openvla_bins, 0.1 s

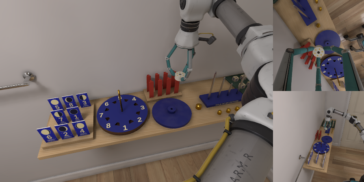R 188 -70 696, 5 70 71, -75 49 -44, 37, tips 0 -24 199, 21 14 199, -22 12 199. Base. Camera 592, -7 -77 -64

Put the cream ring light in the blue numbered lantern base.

128 128 128 128 128 128 33 128 128 128 128 128 128 128 128 128 127 132 128
